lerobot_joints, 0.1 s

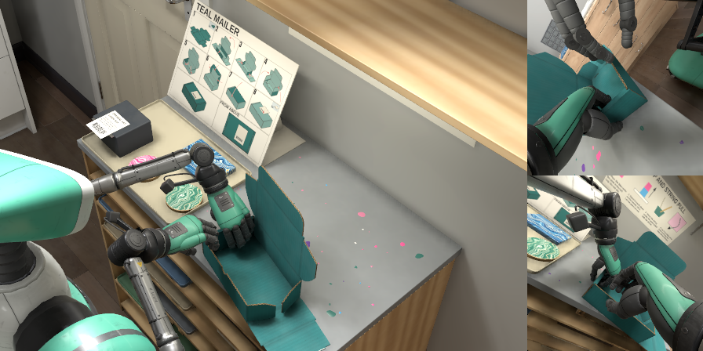R joints 32 4 -68 110 -28 -93 64, 429 100 921, 39 0 -92, 92 -1 39, 20, tips 15 29 124, 21 64 125, 4 66 125, -12 64 121, -28 67 109. L joints 47 26 -36 72 77 -83 -85, 536 121 838, 15 -4 -99, 23 97 0, 9, tips 14 -36 124, 21 -60 124, 4 -61 125, -13 -59 121, -27 -58 109. Torso joints 284. Base. Camera -104 -717 2083, 47 53 -70, 75 -66 1
{"right_j1.pos": 32.1, "right_j2.pos": 4.1, "right_j3.pos": -67.7, "right_j4.pos": 109.9, "right_j5.pos": -28.5, "right_j6.pos": -92.6, "right_j7.pos": 63.6, "right_grip.pos": 21, "right_thumb_x.pos": 15.0, "right_thumb_y.pos": 29.4, "right_thumb_z.pos": 124.3, "right_index_x.pos": 20.9, "right_index_y.pos": 64.0, "right_index_z.pos": 125.3, "right_middle_x.pos": 4.0, "right_middle_y.pos": 65.7, "right_middle_z.pos": 125.0, "right_ring_x.pos": -12.1, "right_ring_y.pos": 64.5, "right_ring_z.pos": 121.5, "right_little_x.pos": -28.0, "right_little_y.pos": 66.6, "right_little_z.pos": 109.2, "left_j1.pos": 46.6, "left_j2.pos": 25.5, "left_j3.pos": -36.5, "left_j4.pos": 71.6, "left_j5.pos": 76.6, "left_j6.pos": -82.9, "left_j7.pos": -84.6, "left_grip.pos": 10, "left_thumb_x.pos": 13.9, "left_thumb_y.pos": -35.9, "left_thumb_z.pos": 124.4, "left_index_x.pos": 20.8, "left_index_y.pos": -59.5, "left_index_z.pos": 124.5, "left_middle_x.pos": 3.7, "left_middle_y.pos": -60.6, "left_middle_z.pos": 124.8, "left_ring_x.pos": -13.0, "left_ring_y.pos": -59.2, "left_ring_z.pos": 121.4, "left_little_x.pos": -27.4, "left_little_y.pos": -58.5, "left_little_z.pos": 109.0, "t1.pos": 284.3, "forward.pos": 0.0, "left.pos": 0.0, "turn_left.pos": 0.0}

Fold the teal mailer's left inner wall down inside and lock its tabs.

{"right_j1.pos": 32.3, "right_j2.pos": 11.9, "right_j3.pos": -63.9, "right_j4.pos": 117.6, "right_j5.pos": -18.0, "right_j6.pos": -87.0, "right_j7.pos": 55.5, "right_grip.pos": 9, "right_thumb_x.pos": 14.9, "right_thumb_y.pos": 31.4, "right_thumb_z.pos": 124.3, "right_index_x.pos": 20.9, "right_index_y.pos": 63.0, "right_index_z.pos": 125.3, "right_middle_x.pos": 4.0, "right_middle_y.pos": 62.7, "right_middle_z.pos": 125.0, "right_ring_x.pos": -12.2, "right_ring_y.pos": 63.5, "right_ring_z.pos": 121.6, "right_little_x.pos": -28.0, "right_little_y.pos": 65.3, "right_little_z.pos": 109.2, "left_j1.pos": 46.7, "left_j2.pos": 25.6, "left_j3.pos": -36.4, "left_j4.pos": 72.0, "left_j5.pos": 76.7, "left_j6.pos": -83.2, "left_j7.pos": -84.2, "left_grip.pos": 17, "left_thumb_x.pos": 13.9, "left_thumb_y.pos": -31.9, "left_thumb_z.pos": 124.4, "left_index_x.pos": 20.8, "left_index_y.pos": -63.5, "left_index_z.pos": 124.5, "left_middle_x.pos": 3.7, "left_middle_y.pos": -65.6, "left_middle_z.pos": 124.8, "left_ring_x.pos": -13.0, "left_ring_y.pos": -63.2, "left_ring_z.pos": 121.4, "left_little_x.pos": -27.4, "left_little_y.pos": -63.5, "left_little_z.pos": 109.0, "t1.pos": 284.3, "forward.pos": -0.1, "left.pos": -0.1, "turn_left.pos": 0.0}
